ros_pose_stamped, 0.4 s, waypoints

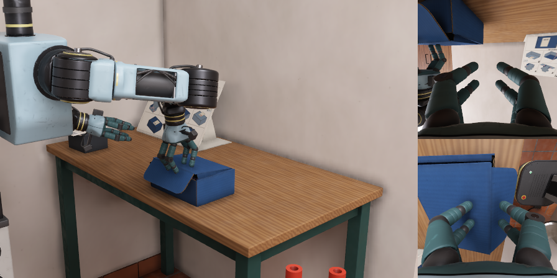R 477 -51 107, 9 0 -100, -100 -3 -9, 43, tips 19 -32 130, 19 27 130, -19 28 130, -19 -32 130. L 441 180 170, 89 -34 -30, 35 94 -2, 30, tips 19 23 131, 19 -23 131, -19 -23 131, -19 23 131. Base. Camera -407 -1219 611, 63 73 -28, 76 -65 0
right_pose: {position: {x: 0.4772, y: -0.0515, z: 0.1072}, orientation: {x: -0.717, y: 0.696, z: -0.032, w: 0.033}}
right_gripper: {position: 0.0429}
right_thumb: {thumb_x: 0.0189, thumb_y: -0.0318, thumb_z: 0.1302}
right_index: {index_x: 0.0186, index_y: 0.0273, index_z: 0.1301}
right_middle: {middle_x: -0.0186, middle_y: 0.0277, middle_z: 0.1300}
right_ring: {ring_x: -0.0186, ring_y: -0.0324, ring_z: 0.1305}
left_pose: {position: {x: 0.4413, y: 0.1803, z: 0.1700}, orientation: {x: 0.137, y: 0.794, z: -0.115, w: 0.580}}
left_gripper: {position: 0.0297}
left_thumb: {thumb_x: 0.0188, thumb_y: 0.0231, thumb_z: 0.1312}
left_index: {index_x: 0.0186, index_y: -0.0228, index_z: 0.1311}
left_middle: {middle_x: -0.0186, middle_y: -0.0232, middle_z: 0.1309}
left_ring: {ring_x: -0.0186, ring_y: 0.0233, ring_z: 0.1310}
base: {forward: 0.0000, left: 0.0000, turn_left: 0.000}

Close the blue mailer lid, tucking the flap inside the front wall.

right_pose: {position: {x: 0.4687, y: -0.0514, z: 0.0968}, orientation: {x: -0.718, y: 0.696, z: 0.001, w: 0.000}}
right_gripper: {position: 0.0556}
right_thumb: {thumb_x: 0.0189, thumb_y: -0.0371, thumb_z: 0.1313}
right_index: {index_x: 0.0186, index_y: 0.0362, index_z: 0.1310}
right_middle: {middle_x: -0.0186, middle_y: 0.0365, middle_z: 0.1311}
right_ring: {ring_x: -0.0186, ring_y: -0.0377, ring_z: 0.1314}
left_pose: {position: {x: 0.4408, y: 0.1800, z: 0.1702}, orientation: {x: 0.137, y: 0.794, z: -0.115, w: 0.581}}
left_gripper: {position: 0.0298}
left_thumb: {thumb_x: 0.0188, thumb_y: 0.0234, thumb_z: 0.1315}
left_index: {index_x: 0.0186, index_y: -0.0235, index_z: 0.1310}
left_middle: {middle_x: -0.0186, middle_y: -0.0232, middle_z: 0.1308}
left_ring: {ring_x: -0.0186, ring_y: 0.0234, ring_z: 0.1309}
